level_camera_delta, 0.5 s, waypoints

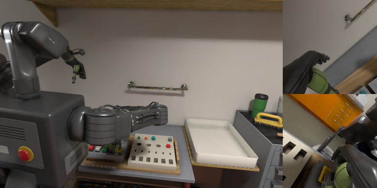R -111 608 814, 1 100 3, -13 3 -99, 24, tips 17 20 105, 17 75 108, 6 44 74, -10 41 66, -22 39 60. L -367 254 1026, 0 100 0, -22 0 -98, 96, tips 15 12 123, 21 -106 124, 4 -106 125, -13 -107 122, -28 -104 102. Base. Camera 681, 1 31 95, 100 -3 0

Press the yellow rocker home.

R502496498497499500506t499494503i500500500m500500500r500500499l500500500 L502501501 B500500500
